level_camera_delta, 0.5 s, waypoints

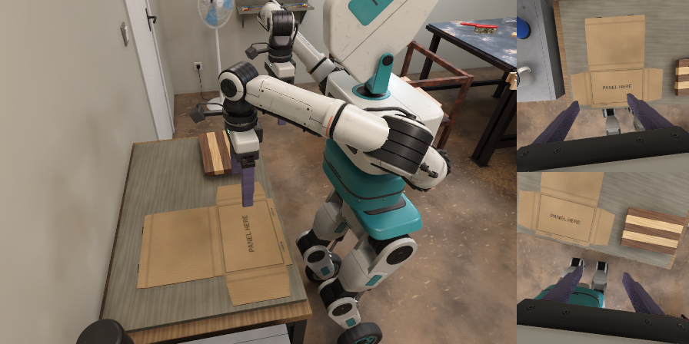R 52 508 898, -2 100 -2, -27 1 96, 90. L -44 522 585, -2 100 0, -26 -1 97, 108. Base. Camera 1666, -1 64 77, 100 1 0

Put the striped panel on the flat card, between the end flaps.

R442553579494501508476 L483549582502501509458 B500500500
